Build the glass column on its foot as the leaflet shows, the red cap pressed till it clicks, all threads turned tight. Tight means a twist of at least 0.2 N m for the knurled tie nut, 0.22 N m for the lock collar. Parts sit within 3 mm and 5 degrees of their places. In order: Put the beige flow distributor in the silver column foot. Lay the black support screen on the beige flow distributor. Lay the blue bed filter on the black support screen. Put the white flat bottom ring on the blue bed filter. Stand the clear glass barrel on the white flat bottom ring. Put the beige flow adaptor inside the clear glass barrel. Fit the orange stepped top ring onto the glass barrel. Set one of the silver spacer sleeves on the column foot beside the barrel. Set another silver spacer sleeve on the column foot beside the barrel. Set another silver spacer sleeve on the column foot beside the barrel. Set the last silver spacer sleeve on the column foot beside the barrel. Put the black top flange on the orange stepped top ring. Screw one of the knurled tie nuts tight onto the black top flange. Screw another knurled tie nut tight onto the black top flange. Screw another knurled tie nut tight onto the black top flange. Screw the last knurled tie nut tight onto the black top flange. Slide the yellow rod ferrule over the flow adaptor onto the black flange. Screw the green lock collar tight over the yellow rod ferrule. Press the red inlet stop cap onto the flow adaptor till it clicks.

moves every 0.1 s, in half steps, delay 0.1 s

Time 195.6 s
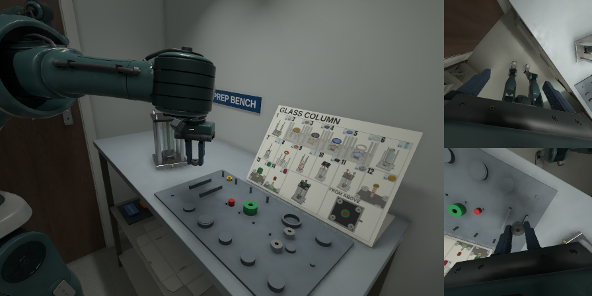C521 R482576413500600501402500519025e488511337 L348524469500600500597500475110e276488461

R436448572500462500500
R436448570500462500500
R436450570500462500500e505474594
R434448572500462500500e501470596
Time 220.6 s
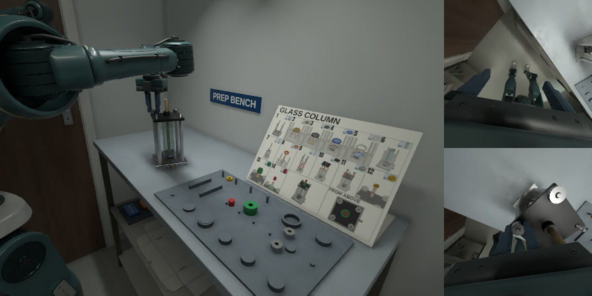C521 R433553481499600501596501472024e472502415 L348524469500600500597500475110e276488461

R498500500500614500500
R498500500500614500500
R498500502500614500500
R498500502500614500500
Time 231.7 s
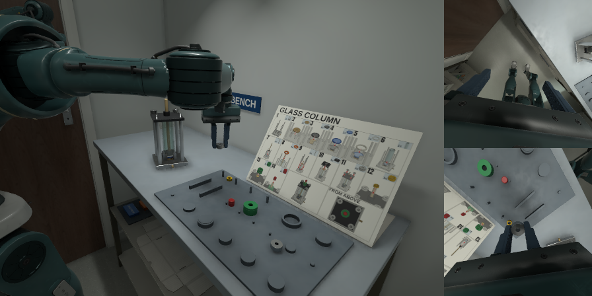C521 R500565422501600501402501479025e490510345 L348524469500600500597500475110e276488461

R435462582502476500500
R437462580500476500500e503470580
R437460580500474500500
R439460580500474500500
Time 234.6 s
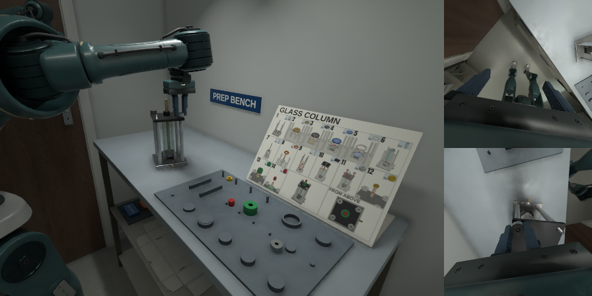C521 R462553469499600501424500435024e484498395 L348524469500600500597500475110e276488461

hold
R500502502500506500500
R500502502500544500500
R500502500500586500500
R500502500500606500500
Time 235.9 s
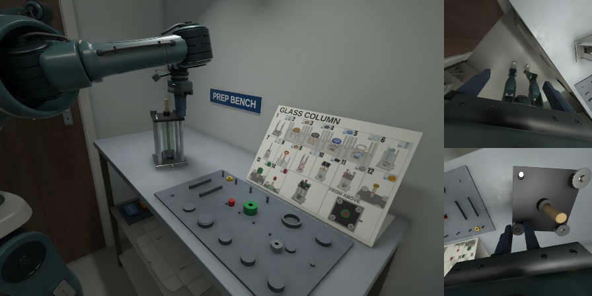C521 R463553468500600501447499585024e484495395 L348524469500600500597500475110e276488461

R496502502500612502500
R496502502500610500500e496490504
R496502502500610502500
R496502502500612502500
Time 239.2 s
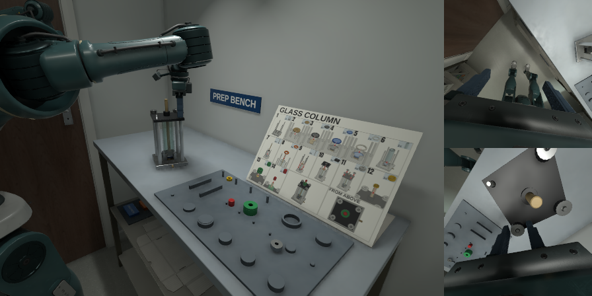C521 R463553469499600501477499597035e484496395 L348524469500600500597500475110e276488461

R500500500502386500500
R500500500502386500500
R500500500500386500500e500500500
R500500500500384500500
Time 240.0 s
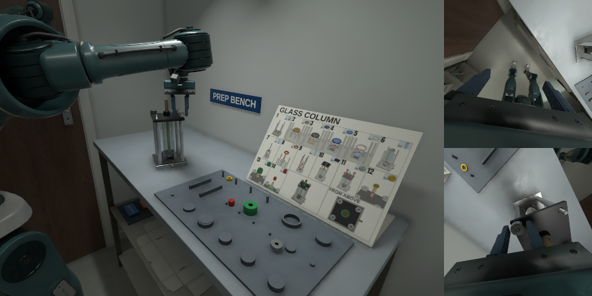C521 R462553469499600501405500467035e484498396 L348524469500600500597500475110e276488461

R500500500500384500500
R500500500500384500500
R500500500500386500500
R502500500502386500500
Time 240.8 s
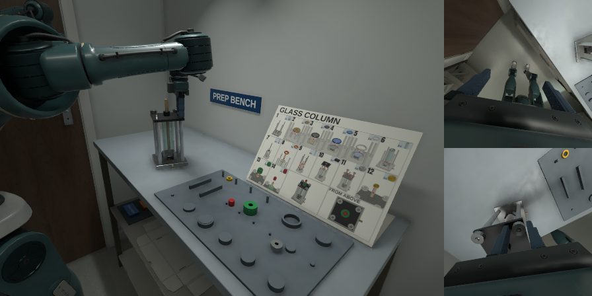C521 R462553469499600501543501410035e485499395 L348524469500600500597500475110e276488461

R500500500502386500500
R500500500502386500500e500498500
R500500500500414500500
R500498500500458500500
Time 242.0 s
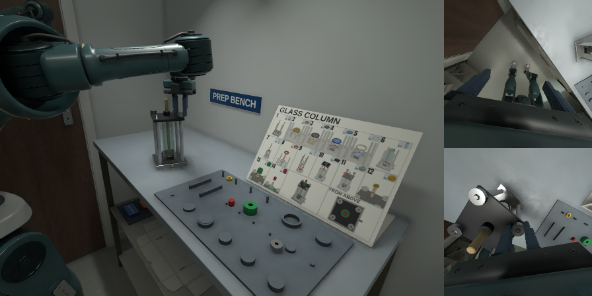C521 R463553469499600501597501477024e485500395 L348524469500600500597500475110e276488461

R498500500500598500500
R498500500500608500500
R498500500500608500500e500494498
R498500500500608500500
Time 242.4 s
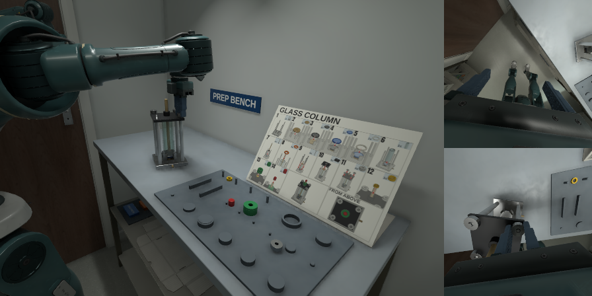C521 R463553468500600501560501420024e485500395 L348524469500600500597500475110e276488461

R498500500498608500500
R498500502500608502500
R498500502500608502500e498492502
R498500502500608502500
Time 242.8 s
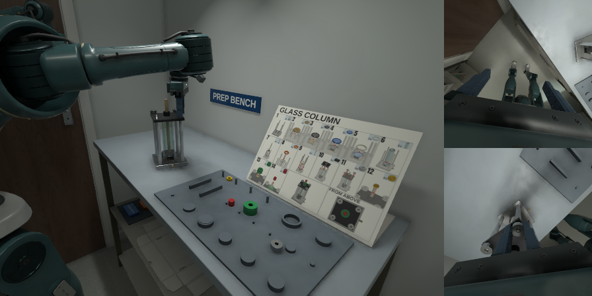C521 R463553468500600501487501401024e485500395 L348524469500600500597500475110e276488461

R498500502500608500500
R498500502500608500500
R498500502500608502500
R498500504500608502500
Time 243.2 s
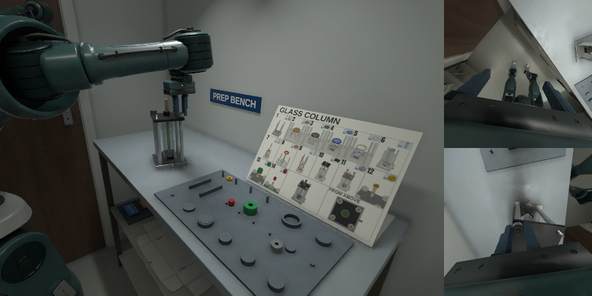C521 R463553468500600501421501438024e485498395 L348524469500600500597500475110e276488461

R498500504500608502500e498492502
R498500504500608502500
R498500504500590500500
R498500504500562500500
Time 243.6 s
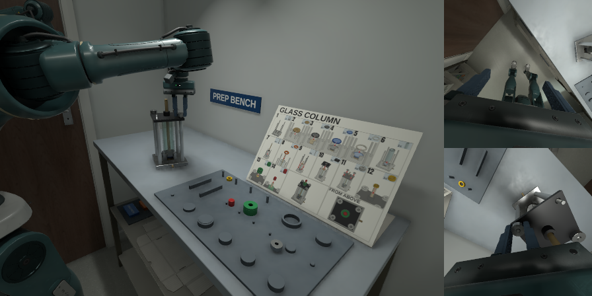C521 R463553468500600501401500511024e484497395 L348524469500600500597500475110e276488461

R500500504500544502500
R500500504500538502500
R500500504500536500500
R500500504502536500500
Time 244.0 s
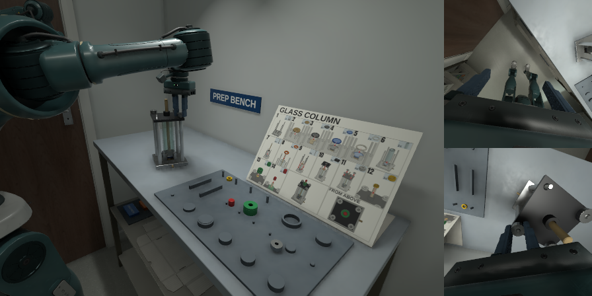C521 R462553468499600501409499542024e484497395 L348524469500600500597500475110e276488461

R500500504502554500500
R500498504500582500500e498490500
R500498504500600500500
R500498504500608500500
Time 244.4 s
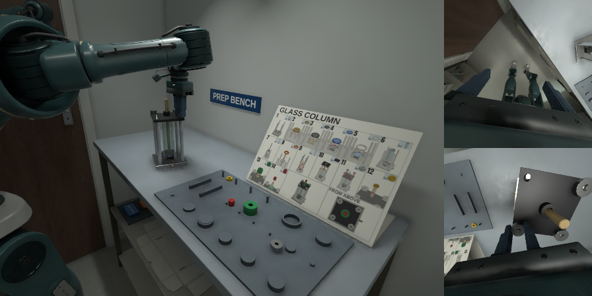C521 R462553468499600501438499578024e484497395 L348524469500600500597500475110e276488461

R500498504500608500500
R500498502500608500500
R500498502500608500500e498490500
R500498502500610500500
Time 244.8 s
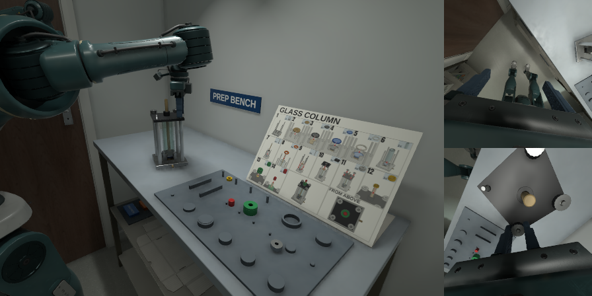C521 R462553468499600501511499599024e484496395 L348524469500600500597500475110e276488461

R500498502500608500500
R500498502500608500500
R500498502500580500500
R500498500500538500500
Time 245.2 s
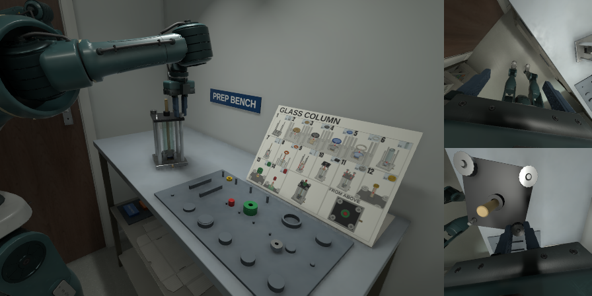C521 R462553469500600501577499564024e484495395 L348524469500600500597500475110e276488461

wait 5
R500496500
hold
hold
R500496500500500500511
hold
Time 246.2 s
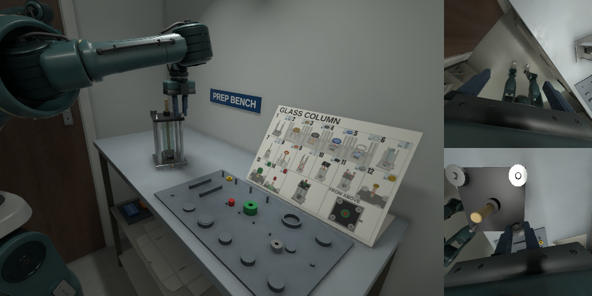C521 R463554469500600502582499557024e484495395 L348524469500600500597500475110e276488461

hold
hold
R500502500498490500500
R500502500498448500500e498496502
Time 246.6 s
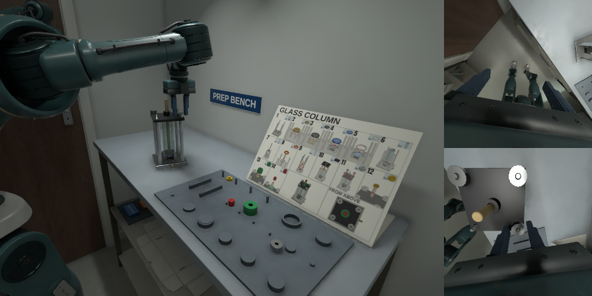C521 R463553469500600502582499558035e484494395 L348524469500600500597500475110e276488461

R500500500500408500500
R500500500502390500500
R500500500500384500500
R500500500500384500500
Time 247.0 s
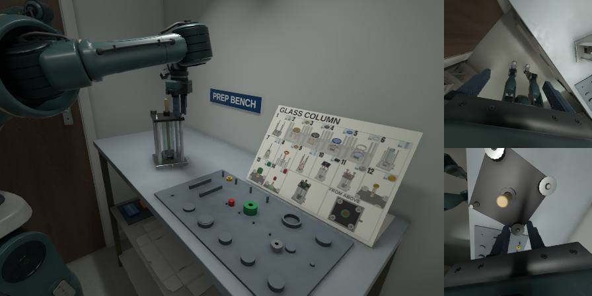C521 R462553469500600501530499595035e484495395 L348524469500600500597500475110e276488461

R500500500500384500500
R500500498500384500500e500498498
R500500500502384500500
R500500500502386500500
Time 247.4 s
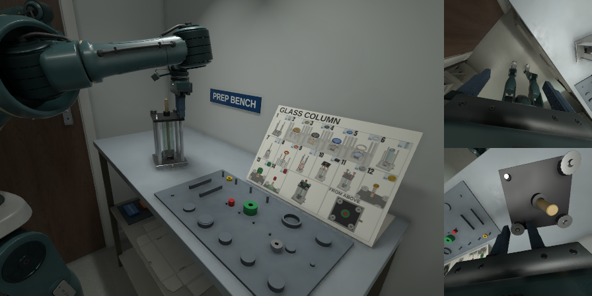C521 R463553469499600501449499586035e484496395 L348524469500600500597500475110e276488461

R500500500500386500500
R500500500500384500500
R500500500500384500500
R500500500502386500500e500498500
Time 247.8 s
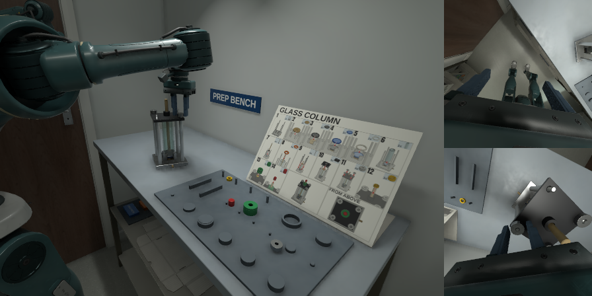C521 R462553469499600501402499520035e484497395 L348524469500600500597500475110e276488461

R500500500502384500500
R500500500502384500500
R500500500500384500500
R502500500500386500500
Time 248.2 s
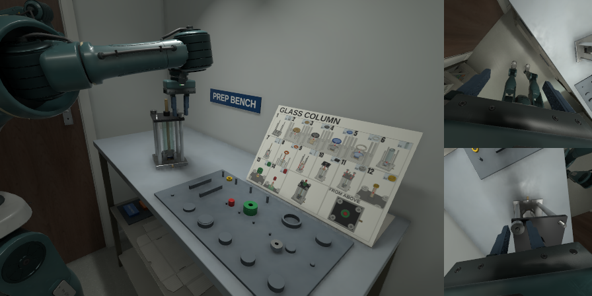C521 R462553469499600501420500440035e484498395 L348524469500600500597500475110e276488461

R500500500500384500500
R500500500500386498500e500500500
R500500500500384500500
R500500500500384500500
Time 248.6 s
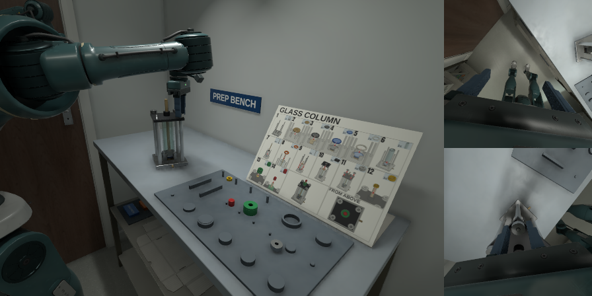C521 R462553469500600501490501400035e485499395 L348524469500600500597500475110e276488461

R500502500500386500500
R500500500502386500500e500498500
R500498500502384500500
R500498500500384500500
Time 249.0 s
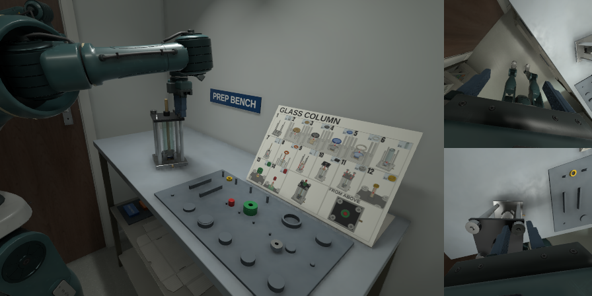C521 R463553469499600501568501426035e485500395 L348524469500600500597500475110e276488461

R500500500500396500500
R500500502500436500500
hold
R500500500500496500500
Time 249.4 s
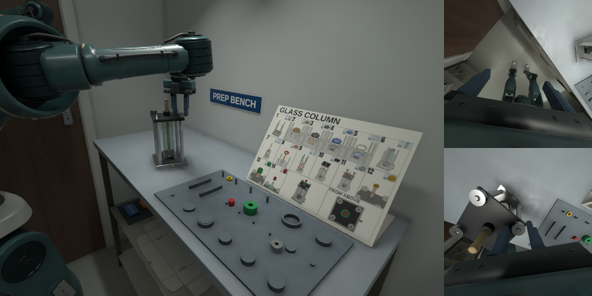C521 R463553469499600501597501477035e485500395 L348524469500600500597500475110e276488461

R500502498500500500465
hold
R500500500
hold
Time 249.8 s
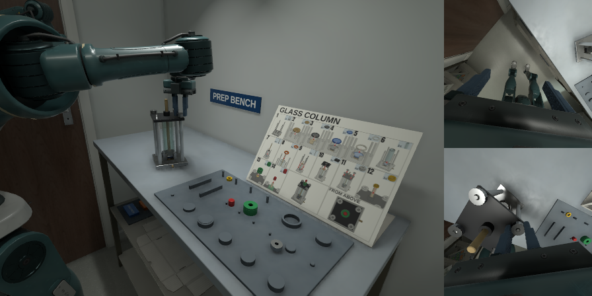C521 R463553468499600501597501477025e485501395 L348524469500600500597500475110e276488461

R500500502500510500500
R500500500500550500500
R500500500500592500500
R500500502500612500500e498492502
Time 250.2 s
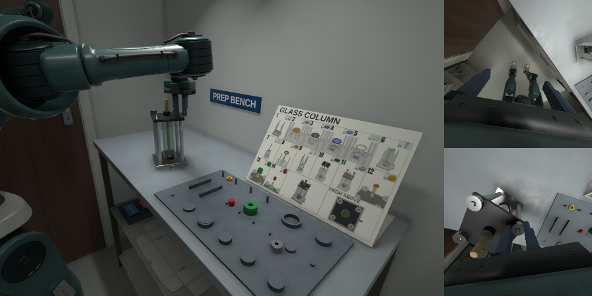C521 R463553468499600501589501455024e485501395 L348524469500600500597500475110e276488461

R498500502500616500500
R498500502500616500500
R498500502500614500500
R498500502500614502500e498490502
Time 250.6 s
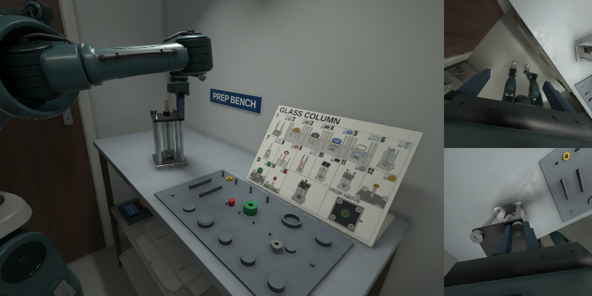C521 R463553468500600501527501404024e485500395 L348524469500600500597500475110e276488461

R498500502500616502500
R498500502500616502500
R498498502500616500500
R498498502500614500500
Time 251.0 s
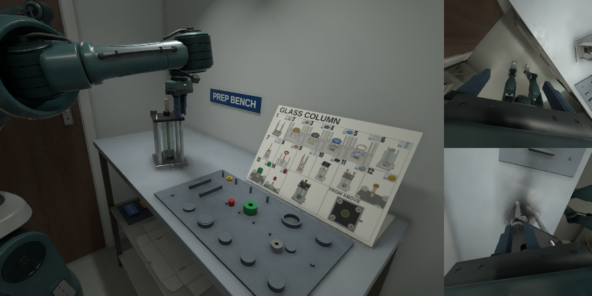C521 R463553468500600501446501416024e485498395 L348524469500600500597500475110e276488461

R498498502500616502500
R498498502500614502500e498492502
R498498502500616502500
R498498502500616502500
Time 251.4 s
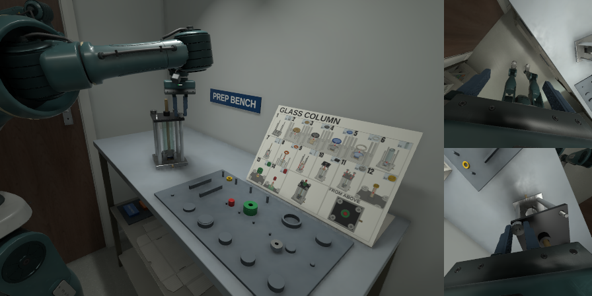C521 R463553468500600501401500483024e485498395 L348524469500600500597500475110e276488461

R498498502500616502500
R500498502500616502500e498492502
R500498502500614502500
R500498502500614502500
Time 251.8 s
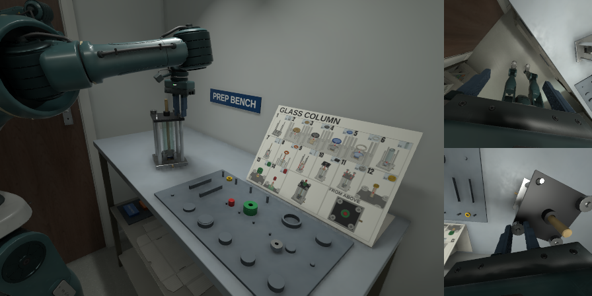C521 R463553468500600501422499562024e484497395 L348524469500600500597500475110e276488461

R500498502500616500500
R500498502500616500500
R500498502500616500500e498490500
R500498502500616500500
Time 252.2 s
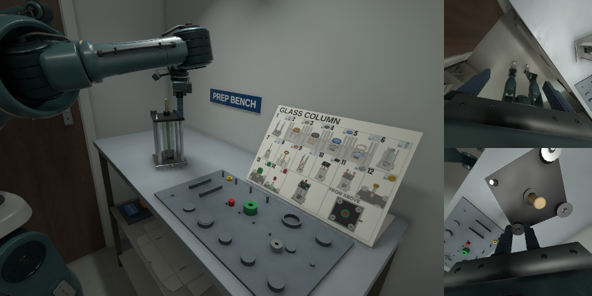C521 R462553468500600501493499600024e484496395 L348524469500600500597500475110e276488461

R500498502500616500500
R500498502500616502500
R500498502500604502500e498490500
R500498502500564500500
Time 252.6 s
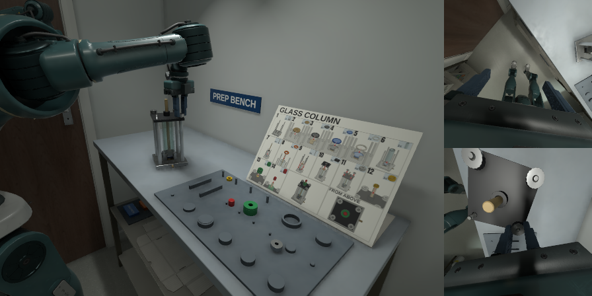C521 R463553468499600501569499572024e484495395 L348524469500600500597500475110e276488461

hold
hold
R500498500500500500511
hold
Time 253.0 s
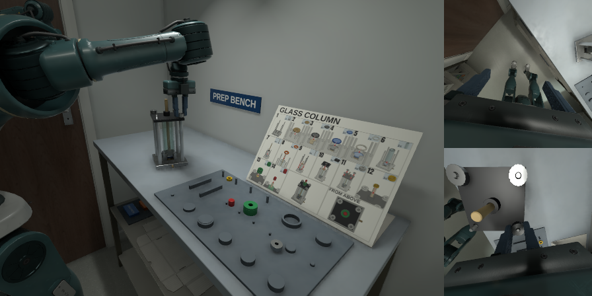C521 R463553468500600502582499557024e484494395 L348524469500600500597500475110e276488461

hold
R500500500
hold
R500500500500470500500
R500500500500426500500
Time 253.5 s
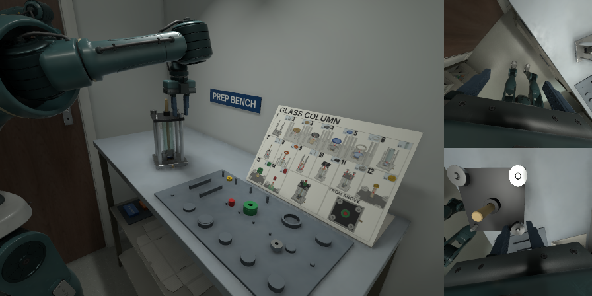C521 R463553469500600502581499559035e484494395 L348524469500600500597500475110e276488461

R500502500500396500500
R500500500500386500500
R500500500500384500500
R500500500500386500500e500502500
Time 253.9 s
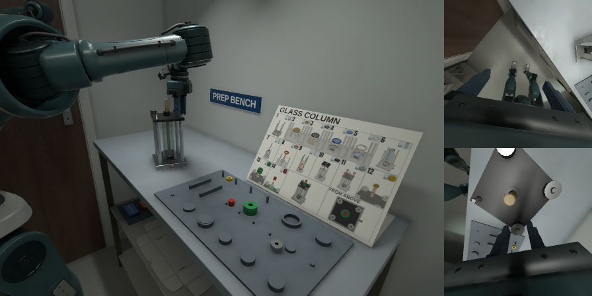C521 R463553469499600501519499598035e484495395 L348524469500600500597500475110e276488461

R500502500500386500500
R500500500502386500500
R500500500502384500500
R500500500502384500500e500500500
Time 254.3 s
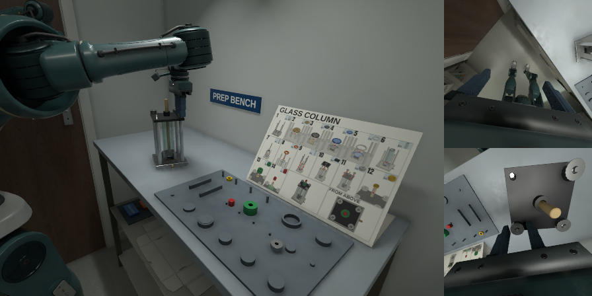C521 R462553469499600501440498580035e484496395 L348524469500600500597500475110e276488461

R500500500500384498500
R500498500500384498500
R500500500500384500500
R500500500502384502500
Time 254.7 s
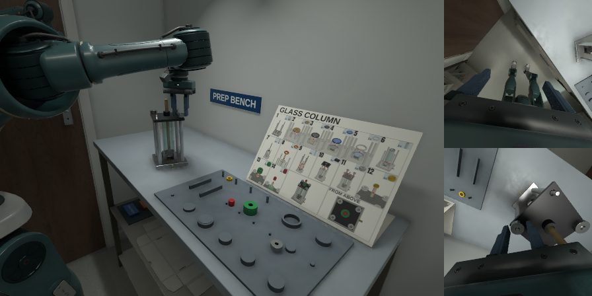C521 R462553469500600501400500509035e484497395 L348524469500600500597500475110e276488461

R500500500502386500500
R500500500500386500500e500496498
R500500500500386500500
R500500500500386500500
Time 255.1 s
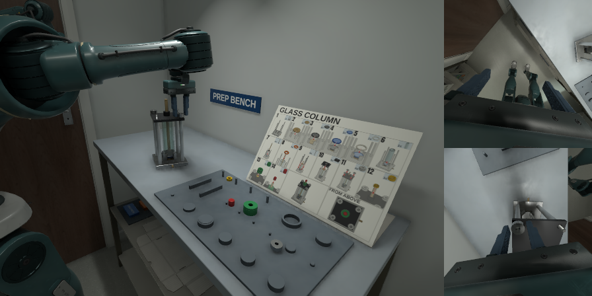C521 R463553469499600501426500432035e484498395 L348524469500600500597500475110e276488461

R500502498500384500500
R500500500502384500500
R500500500502384500500
R500500500500384500500
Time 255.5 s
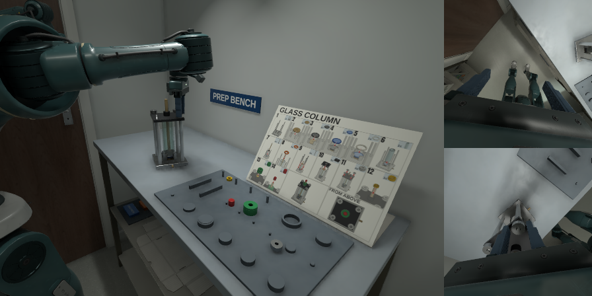C521 R462553469499600502501502400035e485499395 L348524469500600500597500475110e276488461

R500500500500384498500e498498504
R500500502500386500500
R500498500500386500500
R500500500500386500500
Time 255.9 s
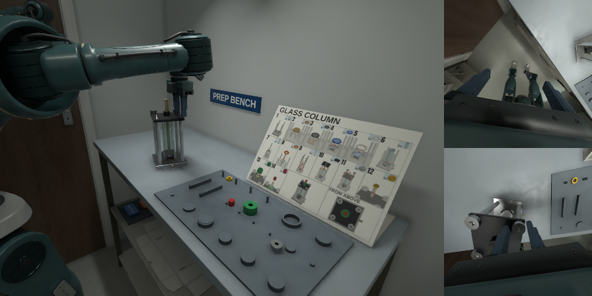C521 R462553469499600501575501434035e485500395 L348524469500600500597500475110e276488461

R500500500500412500500
R500500500500458500500
R500500500
R500500500500500500465
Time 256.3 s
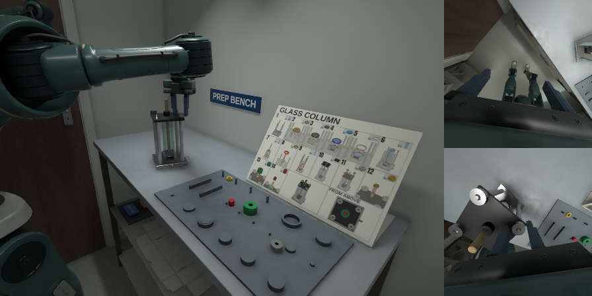C521 R462553469499600501598501478035e485501396 L348524469500600500597500475110e276488461

hold
hold
R500500500
hold
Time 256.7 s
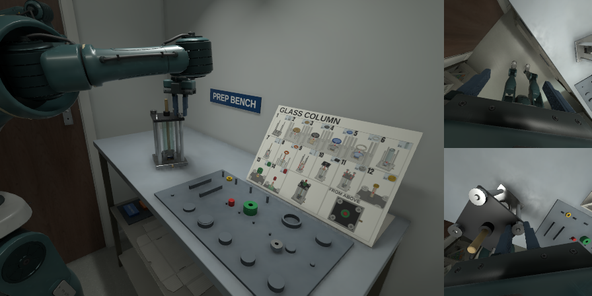C521 R463553469499600501598501478024e485501396 L348524469500600500597500475110e276488461

R500500500500530500500e500492498
R500500500500574500500
R498500500500604500500
R498500500500612500500
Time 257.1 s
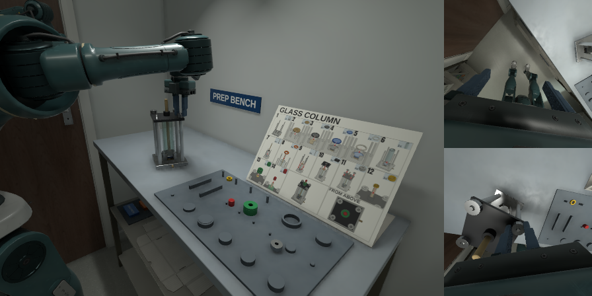C521 R463553469499600501585501447024e485500395 L348524469500600500597500475110e276488461

R498500500500614500500
R498500500500614500500e498492502
R498500500500614500500
R498500502500614500500
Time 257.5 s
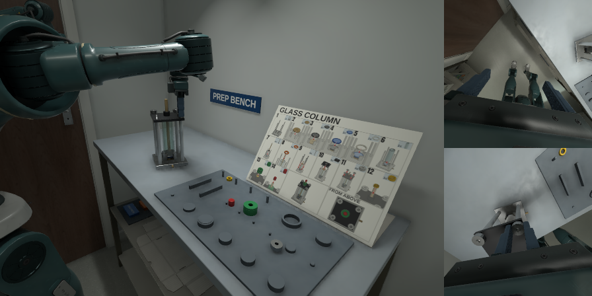C521 R463553468499600501518501402024e485500395 L348524469500600500597500475110e276488461

R498500502500616500500
R498500502500614500500
R498500502498614502500e498488500
R498500502500614502500
